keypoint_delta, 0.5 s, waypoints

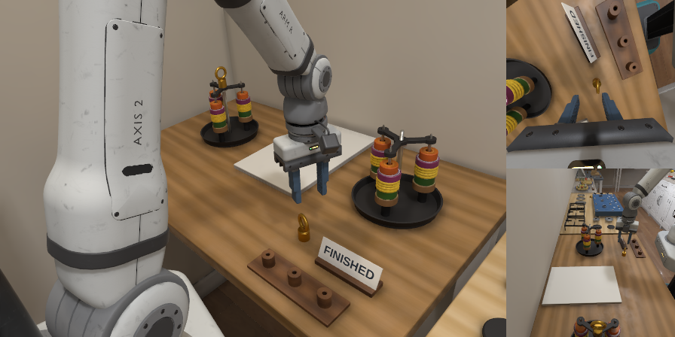R 59 425 592, 0 100 0, -93 0 -36, 42. Base. Camera 1393, -6 52 85, 99 11 0

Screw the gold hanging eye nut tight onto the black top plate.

R485525491499499501499499501 B500500500
